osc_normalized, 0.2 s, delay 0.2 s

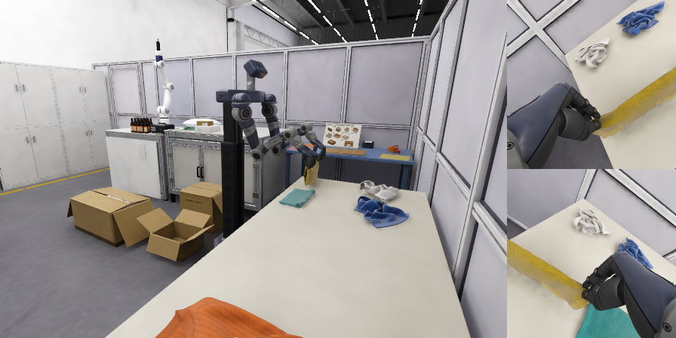R 501 -113 947, 1 14 -99, 100 8 2, 1, tips 16 34 125, 22 50 126, 4 51 124, -12 47 122, -28 49 109. L 502 105 948, 0 -14 -99, -100 9 -1, 0, tips 16 -36 125, 22 -51 126, 4 -50 123, -12 -47 122, -28 -49 109. Base. Camera 937 -1700 1346, -44 86 -25, 89 46 1

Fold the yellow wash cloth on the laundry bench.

[-0.181, 0.003, -0.008, 0.000, 0.000, 0.000, 1.00, 0.000, 0.000, 0.000, 0.000, 0.000, 0.000, 0.000, 0.000, 0.000, 0.000, 0.000, 0.000, 0.000, 0.000, 0.000, -0.179, 0.001, -0.011, 0.000, 0.000, 0.000, 1.00, 0.000, 0.000, 0.000, 0.000, 0.000, 0.000, 0.000, 0.000, 0.000, 0.000, 0.000, 0.000, 0.000, 0.000, 0.000, 0.000, 0.000, 0.000]
